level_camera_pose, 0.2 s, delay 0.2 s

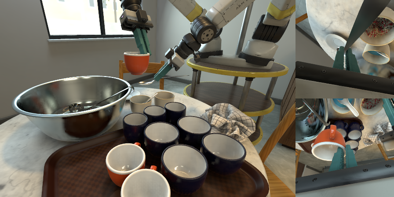R -7 66 544, 28 83 -49, 76 12 64, 8. L 46 188 671, -60 76 25, -10 25 -96, 7. Camera 324, 0 40 91, 100 -1 0
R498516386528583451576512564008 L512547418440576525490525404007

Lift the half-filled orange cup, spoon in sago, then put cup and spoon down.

R496516364518582446586513549000 L499552425432568527487525404000
